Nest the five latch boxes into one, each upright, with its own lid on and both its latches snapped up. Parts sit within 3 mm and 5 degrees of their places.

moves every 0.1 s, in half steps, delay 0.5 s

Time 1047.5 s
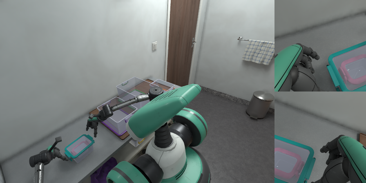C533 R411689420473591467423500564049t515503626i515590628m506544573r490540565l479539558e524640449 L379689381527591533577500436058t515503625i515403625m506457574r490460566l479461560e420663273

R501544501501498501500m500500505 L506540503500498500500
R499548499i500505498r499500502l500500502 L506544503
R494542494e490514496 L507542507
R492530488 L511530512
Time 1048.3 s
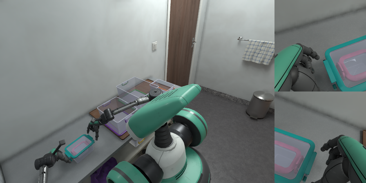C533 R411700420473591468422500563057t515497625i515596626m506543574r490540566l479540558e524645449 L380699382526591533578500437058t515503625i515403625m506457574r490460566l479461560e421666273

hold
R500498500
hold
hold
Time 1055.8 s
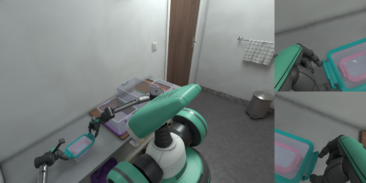C533 R412694421474591467422500562026t515518625i515575625m506543574r490540566l478539560e525642450 L380693382526591533578500438026t515482624i515425625m506457574r490460566l478461560e420664273

R489498483 L514500514t504500500
R491498481t505500500i502499500 Lt505500500i502501500
hold
Rt507499501 L513500510t506500500
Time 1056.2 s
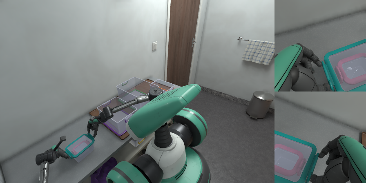C533 R411693419474591467422500562026t512519625i514575625m506543574r490540566l478539560e523642449 L381692384526591532579499438026t512482624i514425625m506457574r490460566l478461560e419665275

Ri503498500 Li503502500
Rt508499501 Lt507501501
Rt509499501 Lt508501501i503503501
R493498481t510499501i504498501 Lt509501501i504503501
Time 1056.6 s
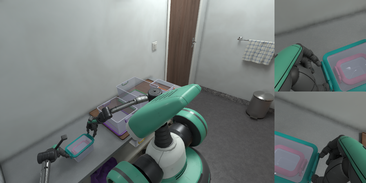C533 R410693419474591468423500563026t511519623i514576625m506543574r490540566l478539560e522642448 L382692384525591532579499439026t512481624i514424625m506457574r490460566l478461560e419665275

hold
R495498483t511499501 Lt510501500i504503500
R496498484t511499500 L513502510t510501500i504504500
R497498486t512499500i504498500 L510500507t511501500
R499498487t512500500 L508500506i504504500
R500498492 L507500504t511500501
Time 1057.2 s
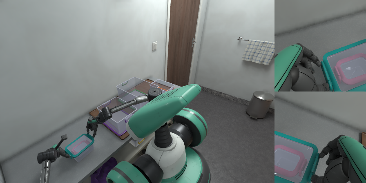C533 R410693419475591468423500563026t512519624i514575625m506543574r490540566l478539560e522642448 L382692384525591532579500439026t512481624i514424626m506457574r490460566l478461560e419665275

R502498493t511501500 L506500503
R502498493 L503500500t510498500
R503500497i501500500e501496501 L501500499i502501500
R504500502t509502500i501500500e506494503 L499500496
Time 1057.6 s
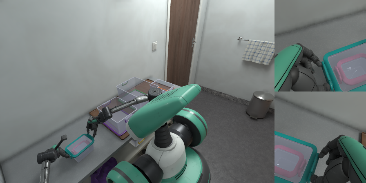C533 R410693419475591468422500563027t514517624i516574626m506543574r490540566l478539560e523642449 L381692384525591532579500439027t514483624i515425626m506457574r490460566l478461560e419665275

R507492507t507502500 L495492491t508498500i499500500
R508480509i498501500 L493480490t505499500i497498500
R507470507t502501500i497501500 L495470491t502499500
R506462503t497500500 L497462494t497500500
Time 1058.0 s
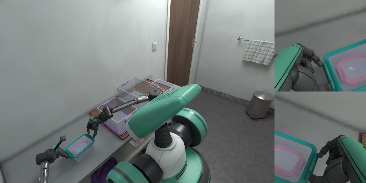C533 R411693419474591468422500562027t517517624i518574626m506544574r490540566l478539560e524641449 L381692383526591532579499438026t516483625i518427626m506457574r490460566l478461560e419664274

R503468500t493500500 L500468497t493501500
R500484500t493499500 L500484500t493501500
Rt495499500
hold
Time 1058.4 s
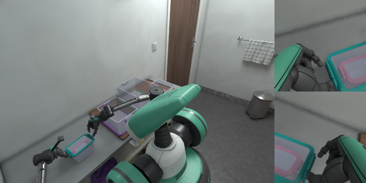C533 R413690421474591467422500562025t524519624i516575626m506544574r490540566l478539560e526640450 L380689382527591533578499438025t523481625i516426626m506457574r490460566l478461560e419663273

Lt499500500
Rt499500500
hold
Rt500506500i500495500 L501500499t500495500i500505500
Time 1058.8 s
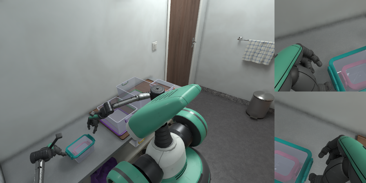C533 R413685421474591467422500562026t516519625i515575626m506544574r490540566l478539560e526638450 L380685381527591533579499438025t516481625i515425626m506457574r490460566l478461560e419662274

R500502497t500510500 L504504496
R502506496t500505500i500494500 L506506494t500495500i500505500
R503506494t500504500i500494500 L506508494t500495500i500505500
R503506494t500503500i500494500 L506508494i500505500
R502506496t500507498i500493498m500500499r500500499l501500499 L506508494t500496500
R502506496t500501500i500498500m499500500r499500500l501500500 Lt500496499i500505499
Rt500506498i501493498m500500499r500500499l500500499 L501502499t500487496i501513496m500500498r500500498l501500498
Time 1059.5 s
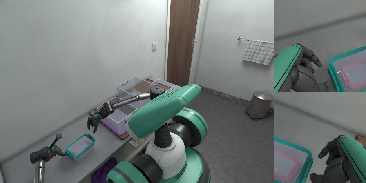C533 R413686421474591467422500562018t515525625i515571626m506544574r490540566l478539560e526639450 L380686381526591533578499438019t515477625i515429626m506457574r490460566l478461560e419662273

Rt501513496i502486496m500500497r500500498l500500498 Lt500497499i500504499m500499500r500500499l501500500
Rt500502500i500498500m501500500r501500500l500501500 Lt500491498i501509498m500500498r500500498l500500498
Rt500495502i499506502m500500501r500500501l500500501 Lt500506502i499493502m500500501r500500501l500500501
Rt499491503
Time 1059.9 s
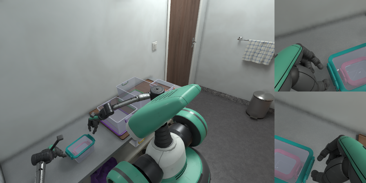C533 R413687420474591467422500562009t515530624i515564625m506543574r490540566l479539559e526639450 L381687380526591533579499438013t515473625i516434626m506457574r490460566l478461560e420661271

hold
R497496497504500496500 L503498503496502504500
R495492491513502490500 L508492512487502512500
R489488486520502483500 L512488521480502517500
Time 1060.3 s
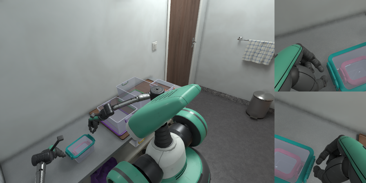C533 R413688420474591467422500562000t516536622i516557623m507543573r490540565l479539559e526639450 L381687380527591533578499438000t515465622i516443623m506456573r490460565l479461558e420661271

R485488481523502481500e451464464 L515488527477502519500
R482496476519500485500e454472464 L521496530480502517500
R478510471512500492500 L525508532
R481518477 L521516527497500503500
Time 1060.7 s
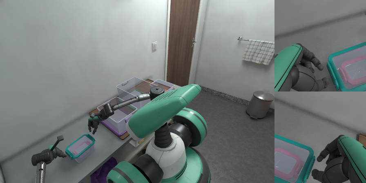C533 R413687419476592469422500562010t515529624i516564626m506544574r490540566l478539560e524638449 L382687380525592530578500437010t515471624i515436625m506456574r490460566l479461560e419662273

R490522487 L511522514
R497520497 L503522503
R501520499 L501520499
R504516502 L499516496
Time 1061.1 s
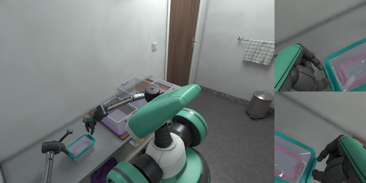C533 R410686415486598483422500563010t515529625i516564626m506544574r490540566l478539560e514633442 L385686385513598517577500437010t515471624i515436625m506456574r490460566l479461560e416665283

R506510506 L496508493
R507502510 L493504490t499500500
R507500510 L492504491
R507500510 L490504490
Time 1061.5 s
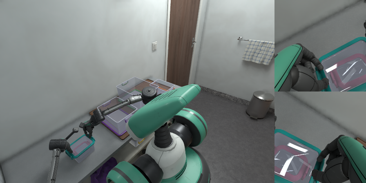C533 R408691413487598484422500563010t515529625i516564626m506544574r490540566l478539560e512635441 L387691388513598516578500437010t515471624i515436625m506456574r490460566l479461560e416667284

R508500512i499501500 L490504487t497500500i499499500
R510494513t497500500 L490498487
R508486514t495499500 L490490487t495500500
R503476503t497499500 L494480494t496501500
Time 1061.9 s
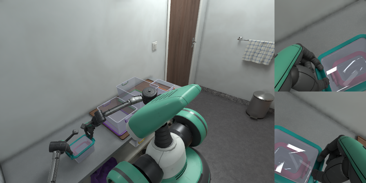C533 R409693414487598484422500563010t516529625i516564626m506544574r490540566l478539560e514636442 L386692387513598516577500437010t517471624i515436625m506456574r490460566l479461560e417667282

R501472499t500499500e500482497 L499472499t499501500
R501478499t501500500 L500478500
L501488501t501500500
Lt501500500
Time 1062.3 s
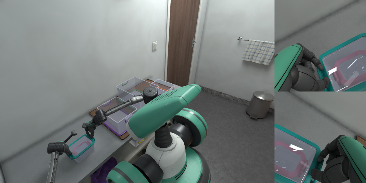C533 R411692416487598484422500563010t515529625i515564626m506544574r490540566l478539560e515636443 L384692385513598516577500437010t515471624i515436625m506456574r490460566l479461560e417666281

hold
hold
hold
Rt500499500i500502500
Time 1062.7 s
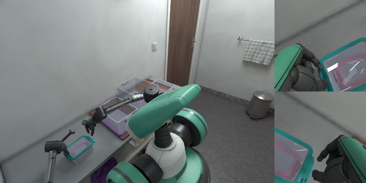C533 R411688416487598484422500563011t514528625i515564626m506544574r490540566l478539560e516633443 L384687385513598516578500437010t514472624i515436625m506456574r490460566l479461560e416665282

Rt500491502i499512502
Rt500476502i499527502
Rt500467500i499532500
Rt501470497i501529496
Rt500480496
Rt500490497
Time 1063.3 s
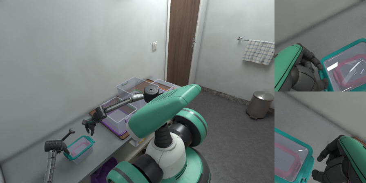C533 R411688416487598484422500563011t515528625i515565626m506544574r490540566l478539560e516633443 L384687385513598516578500437011t514472624i515436625m506456574r490460566l479461560e416665282

hold
hold
hold
hold
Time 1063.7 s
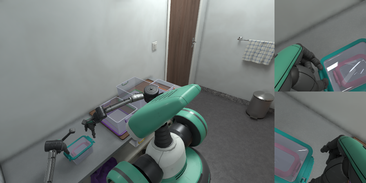C533 R411688416487598484422500563062t515495625i515600625m506544574r490540566l478539560e516633443 L384687385513598516578500437011t514472624i515436625m506456574r490460566l479461560e416665282

hold
R500500500500496500500t501511502i500495502 L500500497
R499500501500490500500t501515501i500489501 L500500497501500499500
R497500500503484500500t500516497i500489501 L497498497
R497500497506478500500t500512492i500488498 L497498497503500497500
R497502497506472500500t500512484i500488489 L496498496504500499500
